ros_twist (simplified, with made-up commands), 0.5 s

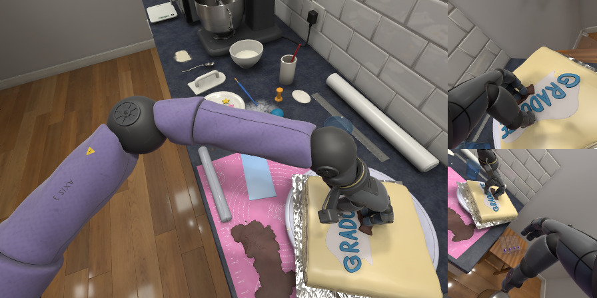R 414 11 225, 0 0 -100, 100 0 0, 83, tips 17 -11 104, 26 92 107, 7 92 107. L 658 221 100, -4 3 -100, -89 46 5, 36, tips 17 -14 105, 26 -66 106, 7 -66 106. Camera 411 131 566, 11 59 -80, 94 -32 -11

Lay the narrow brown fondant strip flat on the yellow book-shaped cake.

right_twist: {linear: {x: 0.000, y: 0.000, z: 0.000}, angular: {x: 0.00, y: 0.00, z: 0.00}}
right_gripper: {position: 0.083}
right_thumb: {thumb_x: 0.000, thumb_y: 0.000, thumb_z: 0.000}
right_index: {index_x: 0.000, index_y: 0.000, index_z: 0.000}
right_middle: {middle_x: 0.000, middle_y: 0.000, middle_z: 0.000}
left_twist: {linear: {x: 0.017, y: 0.030, z: 0.034}, angular: {x: 0.00, y: 0.00, z: 0.00}}
left_gripper: {position: 0.037}
left_thumb: {thumb_x: 0.000, thumb_y: 0.000, thumb_z: 0.000}
left_index: {index_x: 0.000, index_y: 0.000, index_z: 0.000}
left_middle: {middle_x: 0.000, middle_y: 0.000, middle_z: 0.000}
